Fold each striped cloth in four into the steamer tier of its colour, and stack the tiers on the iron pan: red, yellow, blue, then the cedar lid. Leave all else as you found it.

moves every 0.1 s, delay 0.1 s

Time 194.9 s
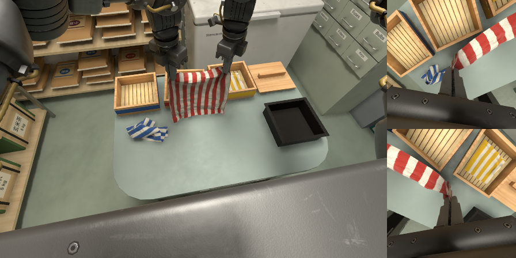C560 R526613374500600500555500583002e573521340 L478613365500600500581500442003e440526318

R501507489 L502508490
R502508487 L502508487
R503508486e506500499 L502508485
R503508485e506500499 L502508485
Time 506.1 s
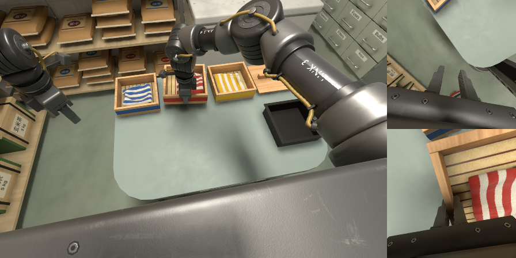C560 R488654372499600501495499600010e533554340 L409607320501600500577500437031e364517284

R505485490
R506484489
R506483488500499500500
R508484487
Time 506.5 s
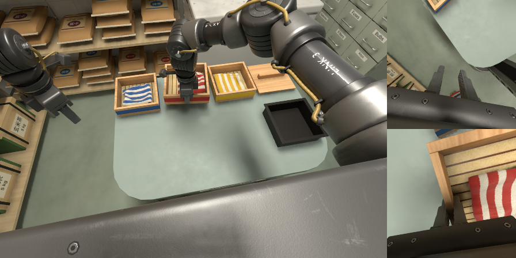C560 R490649369500600501495499600010e538549342 L409607320501600500577500437031e364517285

R509485486
R509487486
R509489486501499500500
R512492484e514490502 Le500500500
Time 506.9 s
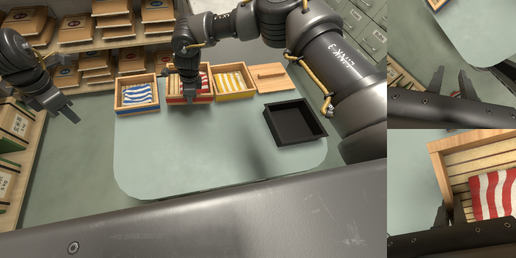C560 R493644364500600500494500600010e544545343 L409607320501600500577500437031e363517284

R515494484
R520495483500499500500
R524496482
R529496481501499500500
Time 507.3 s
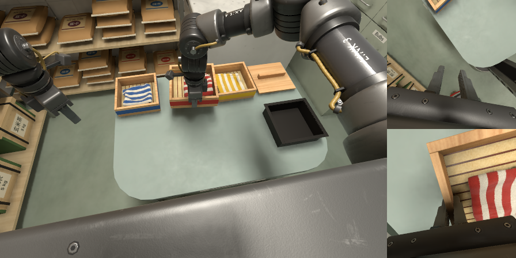C560 R499642357500600500493500600010e553543344 L409607320501600500577499437031e364517285

R532496481501498500500
R535496480
R538496480
R540496480500499500500e536493496
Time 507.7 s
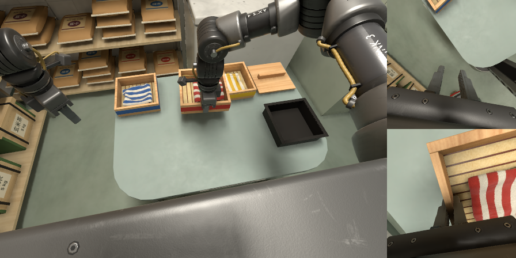C560 R511641350500600500491500600010e566541344 L409607320501600500577500437031e363517285

R541496480500498500500
R541497481
R541497482501498500500 L500499500
R542498483
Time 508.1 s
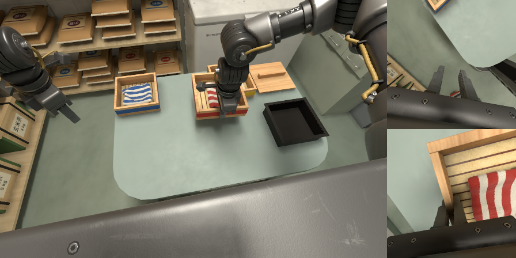C560 R527639343500600500489500599010e581539342 L409606320501600500577500437031e363516284

R541498484
R539498486500499499500
R537498488
R535498490e533497486
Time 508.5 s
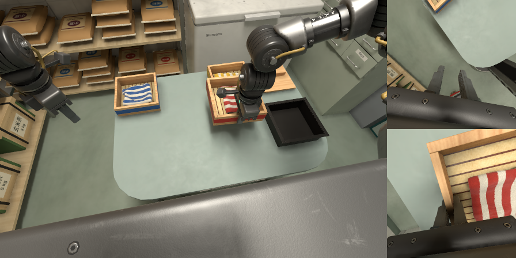C560 R542639337500600500487500599010e595539337 L409606320501600500577500437031e363516284

R535499491501499500500e533498484
R536499491e534497482
R538500491501499500500
R540499492501499500500
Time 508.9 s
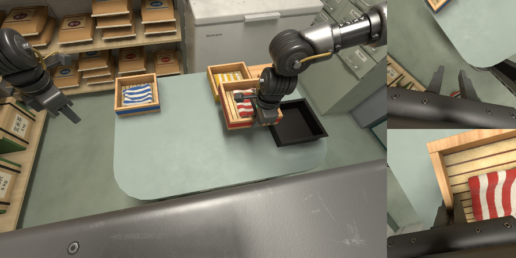C560 R556640333500600500486500599010e609539330 L409608320501600500577500437031e364517285

R540500492e539508472
R540500492501499500500e539511469
R539500493501499500500
R539499494501499500500
